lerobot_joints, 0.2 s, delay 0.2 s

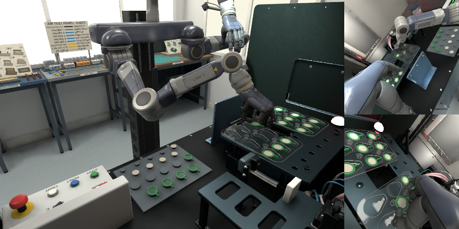R joints 2 72 -53 69 40 -83 27, 603 50 967, -1 0 -100, 92 40 -1, 17, tips 18 24 107, 17 68 108, 6 45 62, -10 42 56, -22 42 51. L joints 75 103 -28 116 117 -103 31, 311 212 1175, 0 0 -100, -89 47 0, 96, tips 15 12 123, 21 -106 124, 4 -106 125, -13 -107 122, -28 -104 102. Torso joints 520. Base. Camera 937 -563 1323, -72 54 -44, 60 80 0
{"right_j1.pos": 1.8, "right_j2.pos": 72.3, "right_j3.pos": -53.0, "right_j4.pos": 69.4, "right_j5.pos": 39.7, "right_j6.pos": -83.3, "right_j7.pos": 27.5, "right_grip.pos": 18, "right_thumb_x.pos": 17.5, "right_thumb_y.pos": 24.4, "right_thumb_z.pos": 107.0, "right_index_x.pos": 17.2, "right_index_y.pos": 67.7, "right_index_z.pos": 108.1, "right_middle_x.pos": 6.5, "right_middle_y.pos": 44.9, "right_middle_z.pos": 62.4, "right_ring_x.pos": -10.3, "right_ring_y.pos": 42.2, "right_ring_z.pos": 56.0, "right_little_x.pos": -21.9, "right_little_y.pos": 41.8, "right_little_z.pos": 51.1, "left_j1.pos": 74.6, "left_j2.pos": 103.1, "left_j3.pos": -27.5, "left_j4.pos": 115.9, "left_j5.pos": 117.0, "left_j6.pos": -102.9, "left_j7.pos": 30.8, "left_grip.pos": 100, "left_thumb_x.pos": 15.0, "left_thumb_y.pos": 12.0, "left_thumb_z.pos": 123.1, "left_index_x.pos": 21.1, "left_index_y.pos": -105.7, "left_index_z.pos": 124.2, "left_middle_x.pos": 4.0, "left_middle_y.pos": -106.2, "left_middle_z.pos": 125.3, "left_ring_x.pos": -12.5, "left_ring_y.pos": -106.9, "left_ring_z.pos": 121.5, "left_little_x.pos": -28.1, "left_little_y.pos": -104.4, "left_little_z.pos": 102.2, "t1.pos": 520.3, "forward.pos": 0.0, "left.pos": 0.0, "turn_left.pos": 0.0}

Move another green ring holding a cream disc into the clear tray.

{"right_j1.pos": -4.8, "right_j2.pos": 73.0, "right_j3.pos": -53.7, "right_j4.pos": 58.4, "right_j5.pos": 37.8, "right_j6.pos": -76.1, "right_j7.pos": 26.9, "right_grip.pos": 2, "right_thumb_x.pos": 17.9, "right_thumb_y.pos": 31.1, "right_thumb_z.pos": 104.6, "right_index_x.pos": 18.4, "right_index_y.pos": 60.7, "right_index_z.pos": 105.6, "right_middle_x.pos": 6.5, "right_middle_y.pos": 44.5, "right_middle_z.pos": 62.7, "right_ring_x.pos": -10.6, "right_ring_y.pos": 42.5, "right_ring_z.pos": 55.6, "right_little_x.pos": -21.3, "right_little_y.pos": 41.1, "right_little_z.pos": 51.3, "left_j1.pos": 74.5, "left_j2.pos": 103.3, "left_j3.pos": -27.4, "left_j4.pos": 115.8, "left_j5.pos": 117.1, "left_j6.pos": -102.9, "left_j7.pos": 30.9, "left_grip.pos": 100, "left_thumb_x.pos": 15.0, "left_thumb_y.pos": 12.0, "left_thumb_z.pos": 123.1, "left_index_x.pos": 21.1, "left_index_y.pos": -105.7, "left_index_z.pos": 124.2, "left_middle_x.pos": 4.0, "left_middle_y.pos": -106.2, "left_middle_z.pos": 125.3, "left_ring_x.pos": -12.6, "left_ring_y.pos": -106.9, "left_ring_z.pos": 121.5, "left_little_x.pos": -28.2, "left_little_y.pos": -104.4, "left_little_z.pos": 102.2, "t1.pos": 519.4, "forward.pos": -0.1, "left.pos": -0.3, "turn_left.pos": 0.0}
